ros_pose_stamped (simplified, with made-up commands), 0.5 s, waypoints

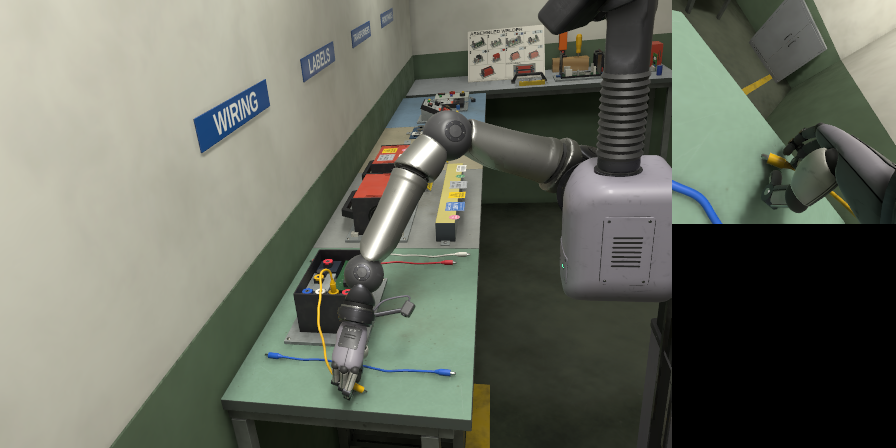R 478 172 859, 13 -1 -99, 8 100 0, 15, tips 14 20 90, 14 59 91, 6 36 62, -8 34 55. Base. Camera 236 927 1523, 27 -87 -40, -96 -24 -12
pose: {position: {x: 0.4779, y: 0.1724, z: 0.8590}, orientation: {x: 0.039, y: 0.997, z: -0.004, w: 0.065}}
gripper: {position: 0.0147}
thumb: {thumb_x: 0.0140, thumb_y: 0.0203, thumb_z: 0.0902}
index: {index_x: 0.0142, index_y: 0.0588, index_z: 0.0913}
middle: {middle_x: 0.0056, middle_y: 0.0364, middle_z: 0.0618}
ring: {ring_x: -0.0083, ring_y: 0.0337, ring_z: 0.0551}
base: {forward: 0.0000, left: 0.0000, turn_left: 0.000}

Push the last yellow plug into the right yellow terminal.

pose: {position: {x: 0.4756, y: 0.1726, z: 0.8572}, orientation: {x: 0.013, y: 0.998, z: -0.003, w: 0.064}}
gripper: {position: 0.0073}
thumb: {thumb_x: 0.0140, thumb_y: 0.0253, thumb_z: 0.0902}
index: {index_x: 0.0148, index_y: 0.0521, index_z: 0.0913}
middle: {middle_x: 0.0056, middle_y: 0.0364, middle_z: 0.0613}
ring: {ring_x: -0.0083, ring_y: 0.0338, ring_z: 0.0547}
base: {forward: 0.0001, left: 0.0000, turn_left: 0.000}
